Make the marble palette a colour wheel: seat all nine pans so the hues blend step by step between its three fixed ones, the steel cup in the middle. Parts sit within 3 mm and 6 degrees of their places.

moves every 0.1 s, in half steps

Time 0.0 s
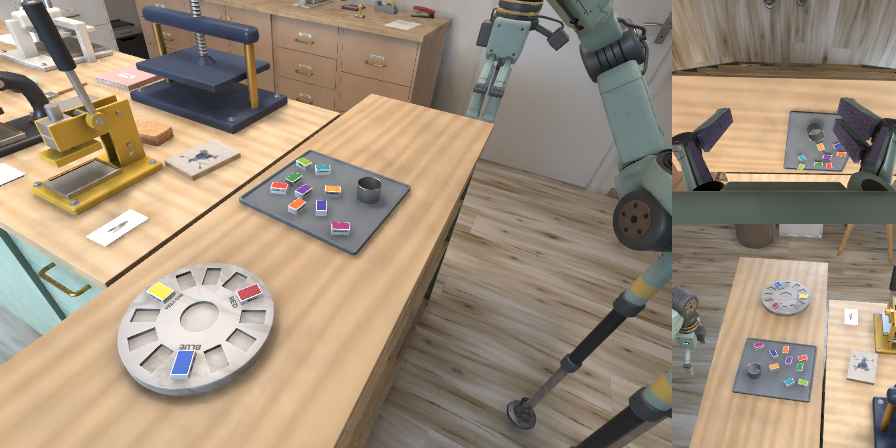C540 R573562415500600500453500412120e644544450

hold
B501502500
B505507500
B510514500
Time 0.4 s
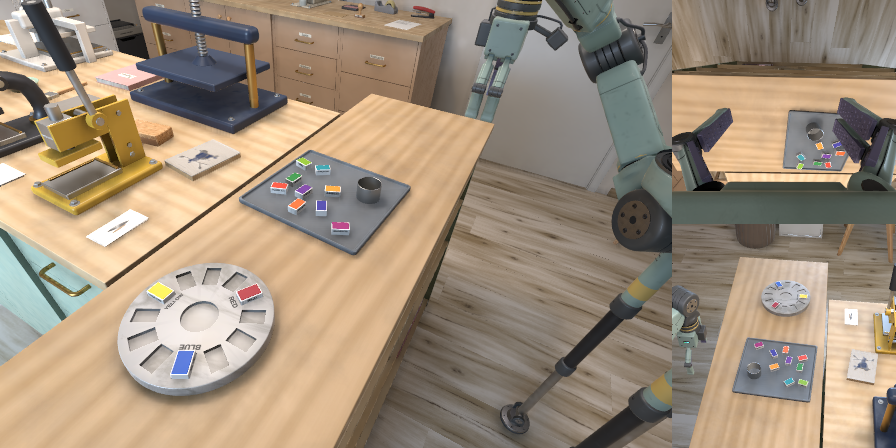C540 R572562414500600500453500412120e643544449

B516521500
B520526500
B524531500
B526535500
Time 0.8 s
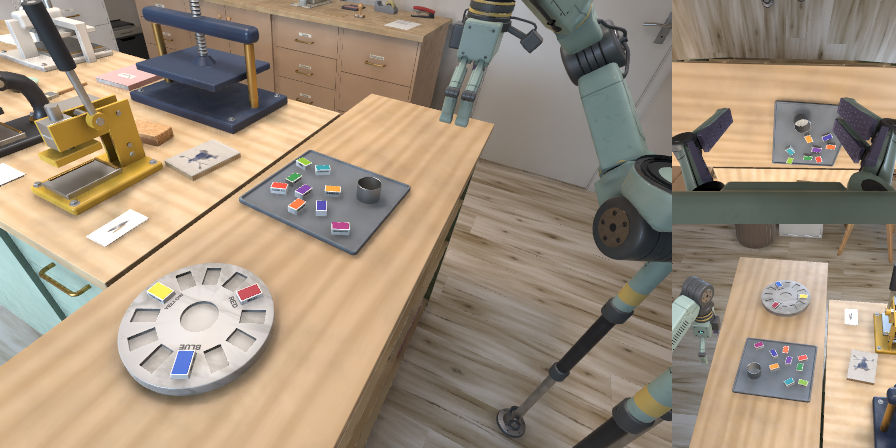C540 R558562407500600500453500412120e631544444

B528538500
B530540500
B530540500
B529540500
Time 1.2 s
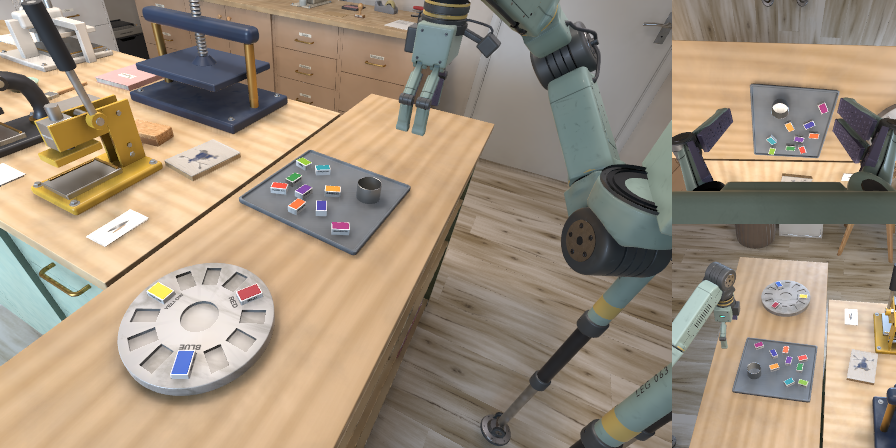C540 R538562398500600500453500412120e612544435

B527537500
B524533500
B522529500
B518524500
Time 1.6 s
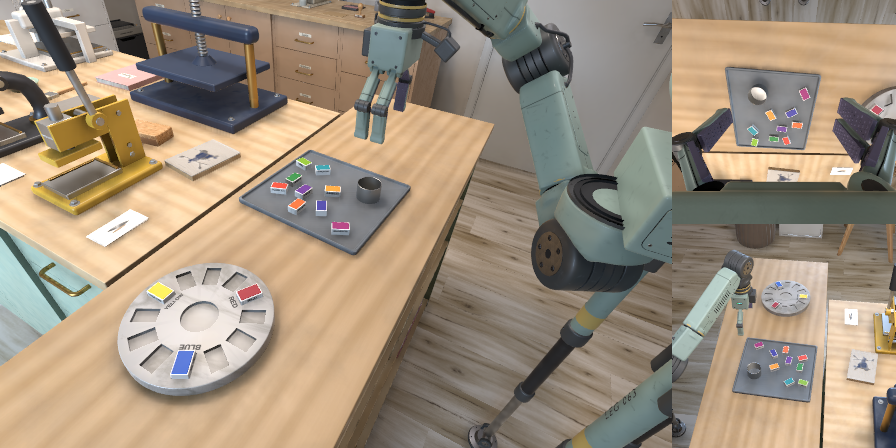C540 R522562390500600500453500412120e595544426

B514518500
B509512500
hold
hold
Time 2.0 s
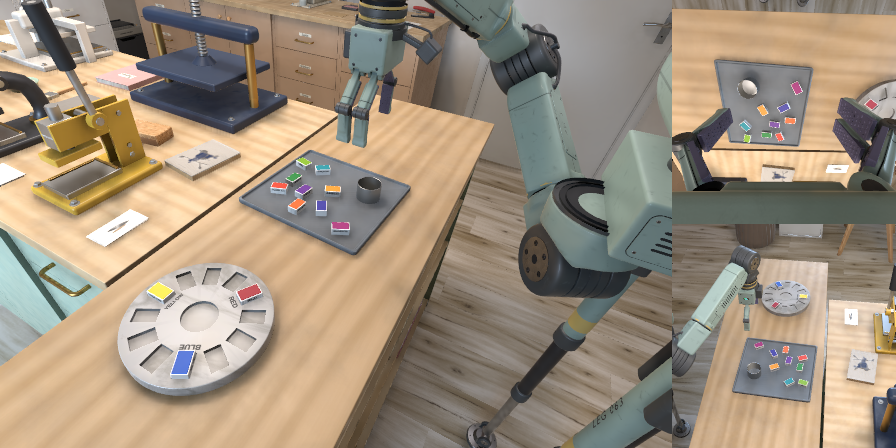C540 R517562388500600500453500412120e588544423

hold
hold
hold
hold
hold
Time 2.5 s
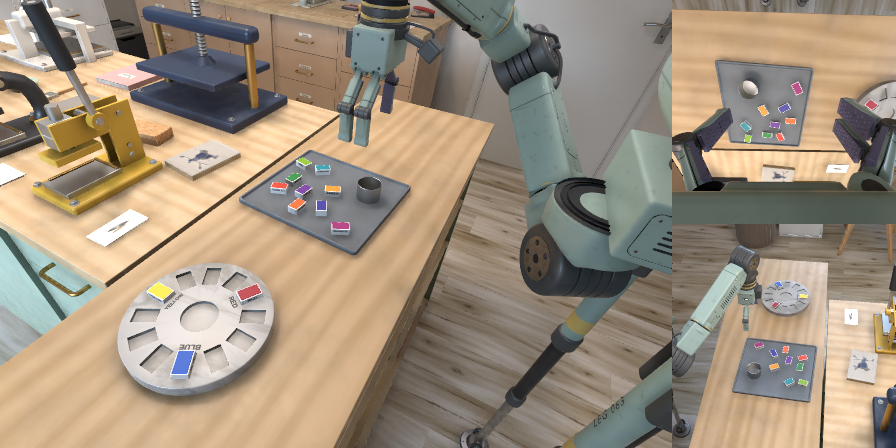C540 R518562388500600500453500412120e589544424

R491504514500514500460
R483510531500530500460
R472526546500544500460
R467544555500554500460
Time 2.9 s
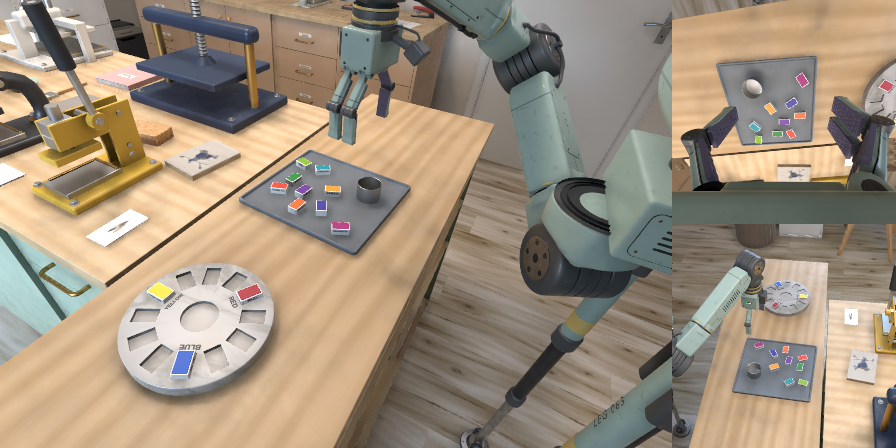C540 R514565394500600500437500423106e589544423

R467562555500560500460e514502503
R472570549501560501460e514508506
R475574543501562501460e501532518
R478576538500562500465e498536521
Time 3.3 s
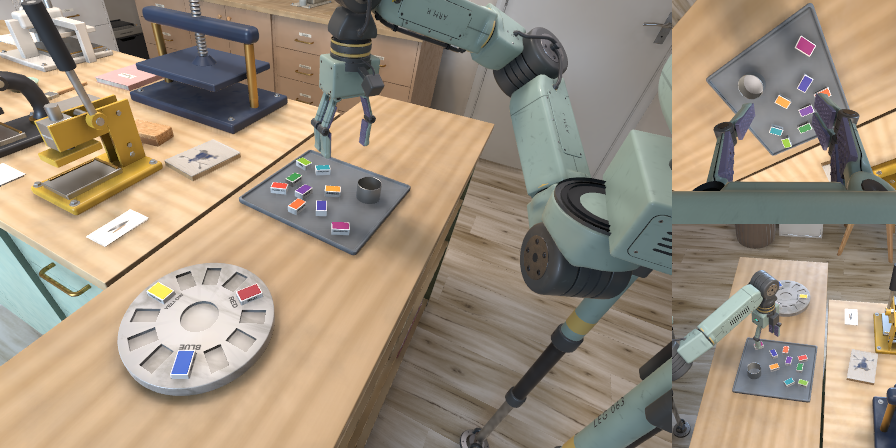C540 R508579405500600500409500459070e591547425

R480574531500558500500e503522514
R484568527501552501500e501528516
R488552520501540501500e495538518
R491538514501528501500e497530514
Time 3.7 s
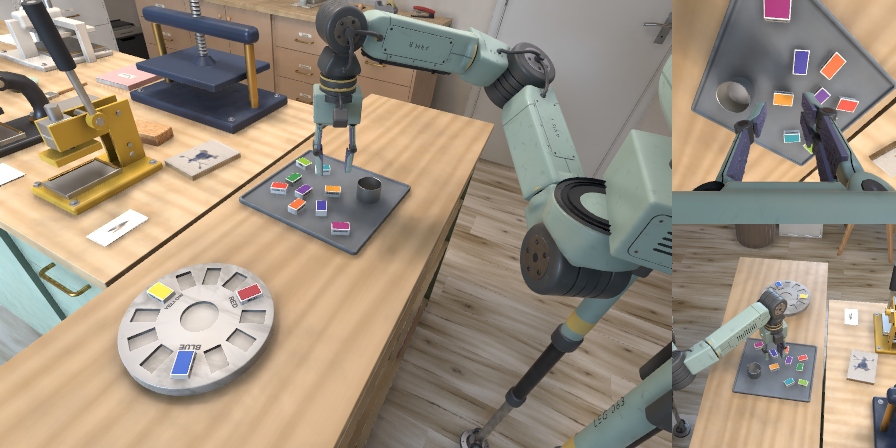C540 R504594411501600500400501497044e590554429

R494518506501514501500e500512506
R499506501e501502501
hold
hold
